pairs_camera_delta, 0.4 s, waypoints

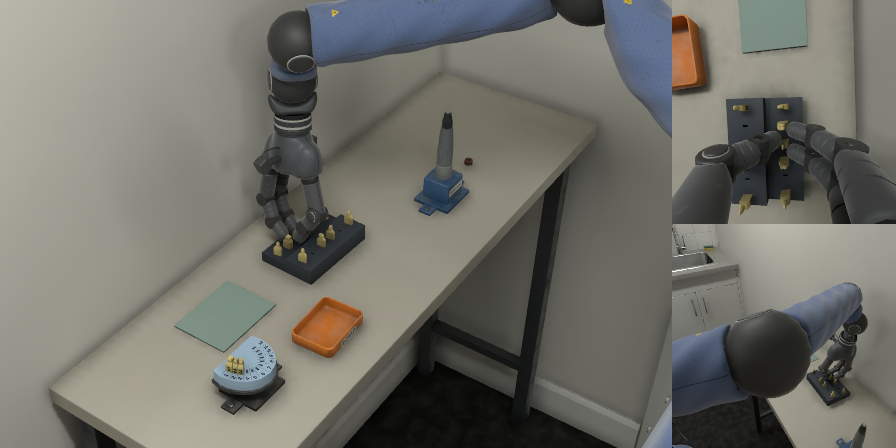R -70 7 1746, -1 88 47, -74 -32 59, 6, tips 0 -15 176, 15 13 177, -15 15 178. Base. Camera 1126, 0 -79 -62

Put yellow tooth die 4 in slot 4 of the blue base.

position x=+1 y=-4 z=-3 grip=-6 thumb thumb_x=+0 thumb_y=+2 thumb_z=-1 index index_x=+0 index_y=-1 index_z=+0 middle middle_x=+0 middle_y=-4 middle_z=-1 | base forward=+0 left=+0 turn_left=+0.0
